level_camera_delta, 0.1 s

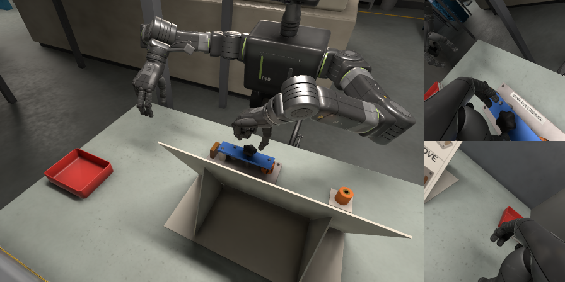R -175 433 628, 0 100 0, -44 0 -90, 62, tips 15 8 124, 24 85 126, 6 85 125, -10 40 66, -21 39 60. L 117 457 497, 0 100 0, 72 0 -69, 53, tips 15 -13 124, 24 -81 125, 6 -81 125, -10 -40 66, -21 -39 60. Base. Camera 1426, 1 68 73, 100 -1 0

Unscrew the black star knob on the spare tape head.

R500500500500500500501t500500500i500500500m500500500r500500500l500500500 L500514499500500500496t500497500i500502500m500501500r499500500l500500500 B500500500
